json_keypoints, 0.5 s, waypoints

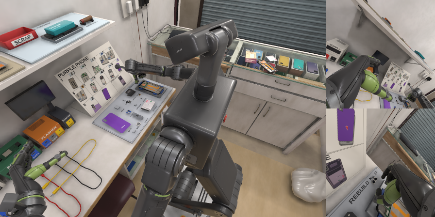R 551 -324 21, -3 -2 -100, 25 -97 2, 19, tips 17 23 106, 17 71 107, 6 44 74, -10 40 66, -22 39 60. L 386 375 309, 30 -94 -17, -95 -28 -11, 96, tips 15 12 123, 21 -106 124, 4 -106 125, -13 -107 122, -28 -104 102. Base. Camera -57 413 773, 33 -58 -75, -88 -48 -1
{"right": {"points": [554.2, -321.3, 141.4, 546.2, -305.3, 21.2, 556.1, -343.2, 21.8], "thumb": [17.2, 23.2, 106.4], "index": [17.1, 71.0, 107.3], "middle": [6.4, 43.8, 73.9], "ring": [-10.2, 40.0, 65.7], "little": [-21.6, 38.9, 59.7]}, "left": {"points": [350.6, 487.9, 329.6, 330.7, 359.0, 302.4, 441.4, 391.5, 314.8], "thumb": [15.0, 12.0, 123.1], "index": [21.1, -105.7, 124.2], "middle": [4.0, -106.2, 125.3], "ring": [-12.6, -106.9, 121.5], "little": [-28.2, -104.4, 102.2]}, "base": [0.0, 0.0, 0.000]}

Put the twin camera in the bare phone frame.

{"right": {"points": [561.1, -323.2, 138.9, 556.8, -306.6, 18.4, 560.1, -346.0, 19.4], "thumb": [17.1, 23.0, 106.4], "index": [17.1, 71.1, 107.3], "middle": [6.4, 43.8, 74.0], "ring": [-10.2, 39.9, 65.7], "little": [-20.6, 38.9, 59.4]}, "left": {"points": [350.3, 488.0, 329.8, 330.4, 359.1, 302.4, 441.0, 391.5, 315.0], "thumb": [15.0, 11.9, 123.1]}}
